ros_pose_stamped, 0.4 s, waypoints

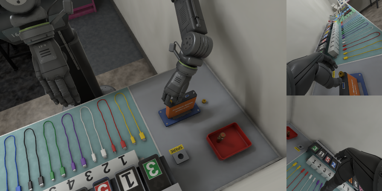R 468 74 379, 0 0 -100, 100 0 0, 81, tips 13 -10 103, 18 89 104, 3 90 105, -11 90 102, -24 88 86. L 493 346 155, 0 0 -100, -48 88 0, 27, tips 13 -19 104, 19 -59 105, 5 -59 105, -8 -34 54, -18 -33 49. Base. Camera 805 147 774, -50 16 -85, 39 92 -6
right_pose: {position: {x: 0.4684, y: 0.0744, z: 0.3792}, orientation: {x: -0.707, y: -0.707, z: 0.002, w: 0.001}}
right_gripper: {position: 0.0806}
right_thumb: {thumb_x: 0.0125, thumb_y: -0.0104, thumb_z: 0.1033}
right_index: {index_x: 0.0178, index_y: 0.0890, index_z: 0.1043}
right_middle: {middle_x: 0.0033, middle_y: 0.0896, middle_z: 0.1053}
right_ring: {ring_x: -0.0106, ring_y: 0.0899, ring_z: 0.1022}
right_little: {little_x: -0.0237, little_y: 0.0878, little_z: 0.0858}
left_pose: {position: {x: 0.4929, y: 0.3460, z: 0.1553}, orientation: {x: 0.250, y: -0.968, z: -0.001, w: 0.000}}
left_gripper: {position: 0.0273}
left_thumb: {thumb_x: 0.0133, thumb_y: -0.0192, thumb_z: 0.1045}
left_index: {index_x: 0.0194, index_y: -0.0588, index_z: 0.1050}
left_middle: {middle_x: 0.0053, middle_y: -0.0593, middle_z: 0.1052}
left_ring: {ring_x: -0.0079, ring_y: -0.0336, ring_z: 0.0544}
left_little: {little_x: -0.0178, little_y: -0.0329, little_z: 0.0489}
base: {forward: 0.0000, left: 0.0000, turn_left: 0.000}

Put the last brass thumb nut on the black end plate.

right_pose: {position: {x: 0.4686, y: 0.0746, z: 0.3792}, orientation: {x: -0.707, y: -0.707, z: 0.001, w: 0.001}}
left_pose: {position: {x: 0.4937, y: 0.4180, z: 0.1605}, orientation: {x: 0.479, y: -0.878, z: -0.002, w: -0.001}}
left_gripper: {position: 0.0277}
left_thumb: {thumb_x: 0.0125, thumb_y: -0.0191, thumb_z: 0.1045}
left_index: {index_x: 0.0194, index_y: -0.0598, index_z: 0.1050}
left_middle: {middle_x: 0.0053, middle_y: -0.0597, middle_z: 0.1052}
left_ring: {ring_x: -0.0079, ring_y: -0.0338, ring_z: 0.0556}
left_little: {little_x: -0.0183, little_y: -0.0332, little_z: 0.0494}
base: {forward: 0.0001, left: 0.0001, turn_left: 0.000}
